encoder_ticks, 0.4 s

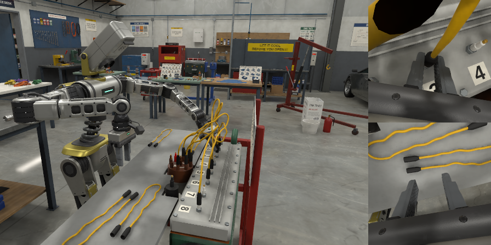R joints 106 77 -104 112 -86 91 -142, 379 -362 197, 0 0 -100, -6 -100 0, 39. L joints 80 35 -103 71 75 -29 18, 646 159 77, 58 -32 -75, -48 -88 0, 17. Torso joints 468. Base. Camera 830 -1159 610, -26 92 -28, 96 27 2
3259,2927,865,3326,1069,3078,436,39,2960,2441,874,2859,2903,1716,2255,17,468,0,0,2048

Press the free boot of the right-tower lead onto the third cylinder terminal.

3260,2929,865,3328,1069,3079,436,39,2980,2439,860,2864,2927,1694,2249,0,468,0,0,2048
